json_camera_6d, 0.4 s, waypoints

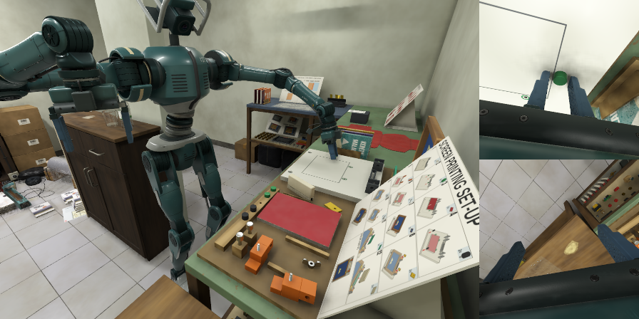R -315 -41 501, 2 91 42, 92 -19 35, 110. L 427 -18 994, 28 93 22, 57 -35 75, 29. Base. Camera 450, -1 -91 -42
{"right": {"position": [-0.315, -0.041, 0.501], "rotation": [-0.396, -0.380, 0.836, 0.918, -0.185, 0.351], "gripper": 0.110}, "left": {"position": [0.427, -0.018, 0.994], "rotation": [-0.773, 0.085, 0.628, 0.568, -0.347, 0.746], "gripper": 0.029}, "base": [0.000, 0.000, 0.000]}

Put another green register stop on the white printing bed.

{"right": {"position": [-0.315, -0.041, 0.501], "rotation": [-0.396, -0.380, 0.836, 0.918, -0.185, 0.351], "gripper": 0.110}, "left": {"position": [0.423, -0.037, 0.989], "rotation": [-0.775, 0.083, 0.626, 0.567, -0.346, 0.748], "gripper": 0.029}, "base": [0.000, 0.000, 0.000]}
